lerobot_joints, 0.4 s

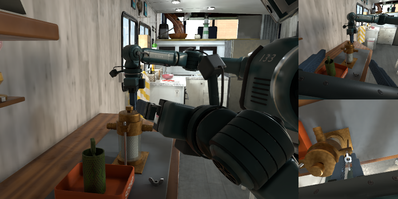R joints 95 29 -88 79 -86 97 44, 533 -144 1110, -1 -1 -100, 11 -99 1, 17. L joints -11 31 46 136 -64 77 -52, 323 258 1208, 52 -85 -7, -83 -49 -26, 110. Torso joints 484. Base. Camera 258 666 1316, 25 -95 -20, -97 -25 0
{"right_j1.pos": 95.4, "right_j2.pos": 28.6, "right_j3.pos": -87.6, "right_j4.pos": 78.9, "right_j5.pos": -86.1, "right_j6.pos": 96.7, "right_j7.pos": 44.2, "right_grip.pos": 15, "left_j1.pos": -11.1, "left_j2.pos": 30.5, "left_j3.pos": 46.1, "left_j4.pos": 136.1, "left_j5.pos": -64.1, "left_j6.pos": 76.9, "left_j7.pos": -51.7, "left_grip.pos": 100, "t1.pos": 483.6, "forward.pos": 0.0, "left.pos": 0.0, "turn_left.pos": 0.0}

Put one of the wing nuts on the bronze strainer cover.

{"right_j1.pos": 94.7, "right_j2.pos": 28.7, "right_j3.pos": -87.8, "right_j4.pos": 79.0, "right_j5.pos": -86.6, "right_j6.pos": 96.0, "right_j7.pos": 44.2, "right_grip.pos": 0, "left_j1.pos": -11.1, "left_j2.pos": 30.5, "left_j3.pos": 46.1, "left_j4.pos": 136.1, "left_j5.pos": -64.1, "left_j6.pos": 76.8, "left_j7.pos": -51.7, "left_grip.pos": 100, "t1.pos": 483.5, "forward.pos": 0.0, "left.pos": 0.0, "turn_left.pos": 0.0}
